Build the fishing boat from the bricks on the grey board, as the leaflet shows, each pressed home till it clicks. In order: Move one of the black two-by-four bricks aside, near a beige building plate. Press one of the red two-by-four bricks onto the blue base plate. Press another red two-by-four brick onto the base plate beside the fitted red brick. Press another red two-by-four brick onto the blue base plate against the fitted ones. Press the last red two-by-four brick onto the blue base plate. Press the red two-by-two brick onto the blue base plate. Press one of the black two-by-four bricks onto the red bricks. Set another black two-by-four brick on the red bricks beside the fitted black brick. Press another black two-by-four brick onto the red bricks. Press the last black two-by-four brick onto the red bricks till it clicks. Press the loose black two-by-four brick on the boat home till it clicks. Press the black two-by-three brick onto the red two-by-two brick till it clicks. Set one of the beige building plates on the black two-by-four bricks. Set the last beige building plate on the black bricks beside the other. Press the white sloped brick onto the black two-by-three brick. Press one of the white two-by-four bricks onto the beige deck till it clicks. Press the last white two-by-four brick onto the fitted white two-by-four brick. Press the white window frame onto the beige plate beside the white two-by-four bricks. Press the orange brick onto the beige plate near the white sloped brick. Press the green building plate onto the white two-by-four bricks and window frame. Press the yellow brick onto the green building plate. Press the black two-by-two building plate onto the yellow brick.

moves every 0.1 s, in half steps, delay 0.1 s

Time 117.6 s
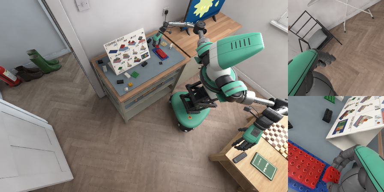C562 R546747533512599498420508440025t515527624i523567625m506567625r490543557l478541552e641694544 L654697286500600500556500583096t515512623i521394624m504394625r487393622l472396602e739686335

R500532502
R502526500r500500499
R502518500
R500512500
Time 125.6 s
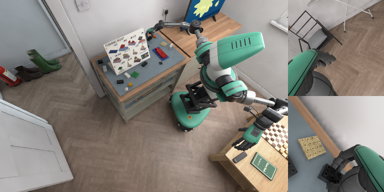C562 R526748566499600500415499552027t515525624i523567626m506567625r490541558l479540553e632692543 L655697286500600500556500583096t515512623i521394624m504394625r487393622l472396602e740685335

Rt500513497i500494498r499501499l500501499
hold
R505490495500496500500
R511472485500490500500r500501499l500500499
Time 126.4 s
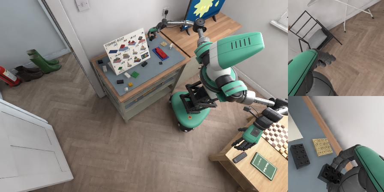C562 R535740555499600501404499529027t515525624i524567625m506567625r490542556l478542551e644686543 L655697286500600500556500583096t515512623i521394624m504394625r487393622l472396602e740685335

R577494400498442498500
R577498398498442498500e576502490
R577500398498442498500
R577502398498442498500
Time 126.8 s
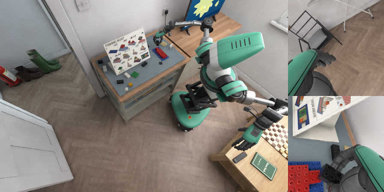C562 R552739533499600501401499487027t515525624i524567625m506567625r490542556l478542551e660685541 L655697286500600500556500583096t515512623i521394624m504394625r487393622l472396602e739685335

R575502401500444498500
R571502408500448498500
R556510425498456498500
R537522450498464498500
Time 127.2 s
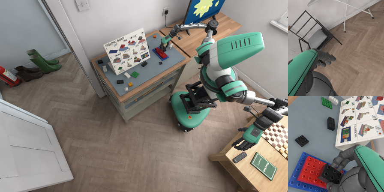C562 R567741513499600501414499449027t515525624i524567625m506567625r490542556l478542551e670688538 L655697286500600500556500583096t515512623i521394624m504394625r487393622l472396602e739685335

R519524474500476498500
R508512490
Rt502513497r500501500
R500500500498500498500
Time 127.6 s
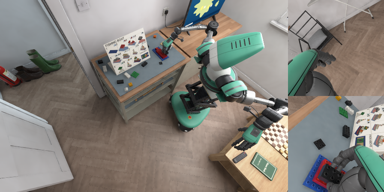C562 R569743511499600501418500443027t515525624i524567625m506567625r490543556l478542551e671689538 L655697286500600500556500583096t515512623i521394624m504394625r487393622l472396602e740685335

hold
hold
R505510503500498508500t502523493i498489497m499489496l501500501
R509518504499498515500t503536486i497482494m499483493r500500501
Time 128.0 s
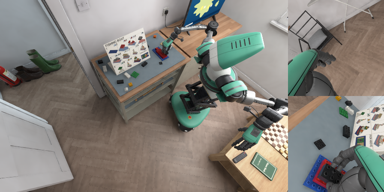C562 R569744511498600500419498442027t516525624i524567625m506567625r490543556l478542551e672690538 L655697286500600500556500583096t515512623i521394624m504394625r487393622l472396602e740685335

R509518502499498513500t504539483i497481493m499481492
R504512499i498480493m499481492r500500499
R500506500l500500499
R498504500
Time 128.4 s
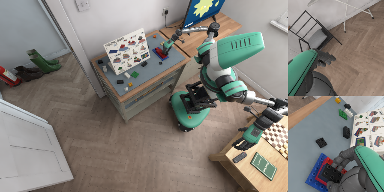C562 R570747511492600499419493441025t516526624i524567625m506566625r490543556l478542551e675691537 L655697286500600500556500583096t515512623i521394624m504394625r487393622l472396602e740685335

R496502501
R494500501
R492498502
R492500502
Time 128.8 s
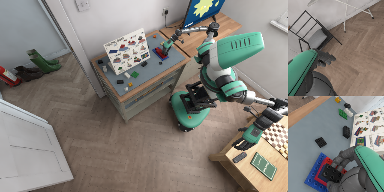C562 R569747511492600499419493441025t516526624i524567625m506567625r490543556l478542551e673691537 L655697286500600500556500583096t515512623i521394624m504394625r487393622l472396602e740685335

R494500501499500494500
R496502501500500490500
R496504499500500488500
R498506498500500488500
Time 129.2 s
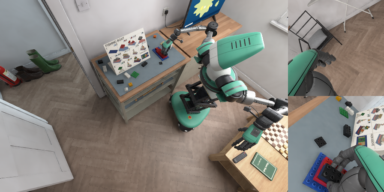C562 R568748511499600498419498441025t516526624i524567625m506567625r490543556l478542551e669690539 L655697286500600500556500583096t515512623i521394624m504394625r487393622l472396602e740685335

R500512500500500492500
R502518500
R502524500
R502528502500500498500
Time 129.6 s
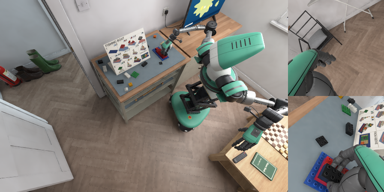C562 R568749511501600499419500442025t515526624i524566625m506566625r490543556l478542551e667690540 L655697286500600500556500583096t515512623i521394624m504394625r487393622l472396602e740685335

R500526502m500480491
hold
hold
hold
R502514500
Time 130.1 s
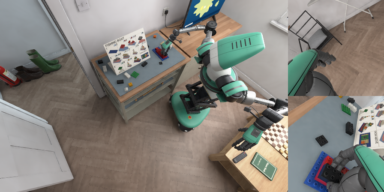C562 R568749511501600498419500442025t516526624i525566625m508566625r490543556l478542551e667690540 L655697286500600500556500583096t515512623i521394624m504394625r487393622l472396602e740685335

R502506500500500500500
R500502500
R500500500t503530490i497486496m498485495
Rt501511498i499495499m499495499
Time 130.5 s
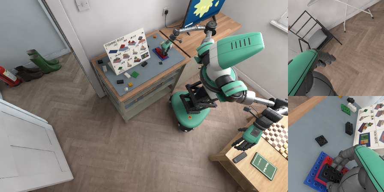C562 R568749511501600498418500442026t516526624i524566625m507566625r490543556l478542551e668690539 L655697286500600500556500583096t515512623i521394624m504394625r487393622l472396602e739685335

Rt500499500i500501500m500500499
Rt500499500m501501500
Rt500499500i500502500m501501500
Rt500499500i500502500m500502500
Rt500495500i500505500m500505500r500499501l500499501
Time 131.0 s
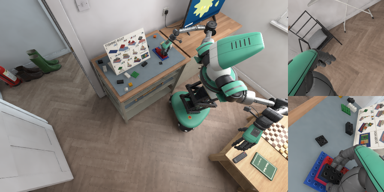C562 R568749511501600498419500442032t516522624i525569625m508569625r490543556l478541551e668690539 L655697286500600500556500583096t515512623i521394624m504394625r487393622l472396602e740685335

Rt500496500m499506500r500499502
Rt500499500i499502500m499503500r500498506l500499504
Rm498502500r500499504l501499504
R500496500l501499506
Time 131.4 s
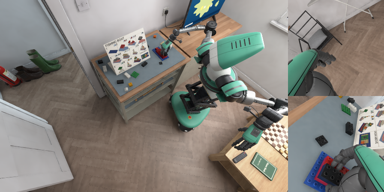C562 R568749511501600498419500442038t516520624i524572625m507573625r490541561l478540554e668690539 L655697286500600500556500583096t515512623i521394624m504394625r487393622l472396602e740685335

R498476502m499500500r500498503e502508500
R496456511t499497500i500503500m500502500r500498503l500500504
R482454542500502500500t499492500i500509500m500508500r500499503l500500502
R467462576500504500500t500487500i500514500m500513500
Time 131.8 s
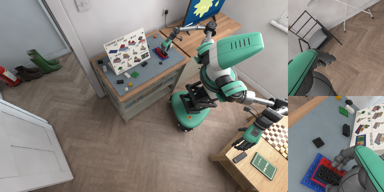C562 R566742515501600499418500442044t515517625i524576625m506576625r490539564l478539559e667691540 L655697286500600500556500583096t515512623i521394624m504394625r487393622l472396602e739686335

R456478601500504500500t500484500i500517500m500516500r500501501
R446492611502506502500t500486500i500513500m500513500r500501501
R429498601502506502500r500501501
R412500579502504500500i500503500r500500501
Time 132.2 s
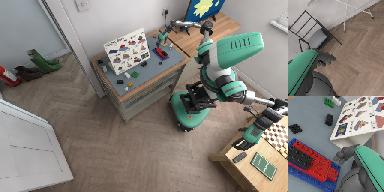C562 R554739537500600499416500446078t515500625i524593625m506593625r490540565l478539559e655693543 L655697286500600500556500583096t515512623i521394624m504394625r487393622l472396602e739686335

R391502545502504500500
R377502515502506502500
R379502499502506502500
R391504494502506502500
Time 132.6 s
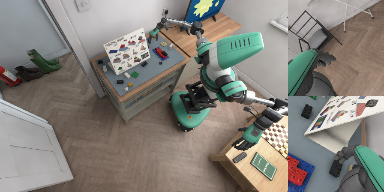C562 R529739543501600498414500448080t515499625i524594625m506594625r490540566l478539559e630697543 L655697286500600500556500583096t515512623i521394624m504394625r487393622l472396602e739686335

R421516494
R452526496504502501500
R480518500
hold
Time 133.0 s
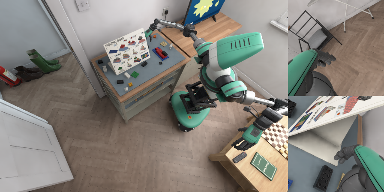C562 R517743542501600500414501450080t515499625i524594625m506594625r490540566l478539559e618700540 L655697286500600500556500583096t515512623i521394624m504394625r487393622l472396602e739686335

R500500500500502502500
hold
hold
hold
hold
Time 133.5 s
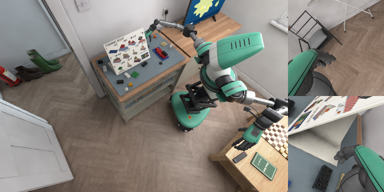C562 R517743542500600500413500451080t515499625i524594625m506594625r490540566l478539559e619700540 L655697286500600500556500583096t515512623i521394624m504394625r487393622l472396602e739686335

R499510496500498500500
R501522494
R501534494
R499540496500498502500
